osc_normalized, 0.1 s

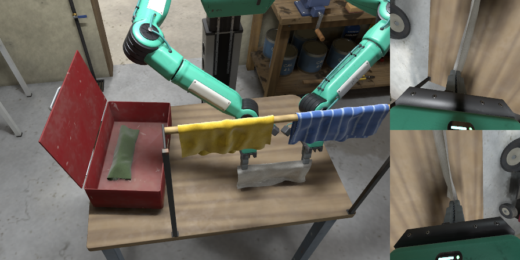R 665 -72 122, 28 0 -96, 96 1 28, 2. L 672 142 123, 28 1 -96, -96 0 -28, 2. Base. Camera 1288 -324 1091, -63 9 -77, 14 99 0

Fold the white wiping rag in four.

[-0.038, -0.001, -0.023, 0.000, -0.029, 0.001, 0.97, -0.038, -0.002, -0.024, 0.001, -0.030, -0.001, 0.98, 0.000, 0.000, 0.000]
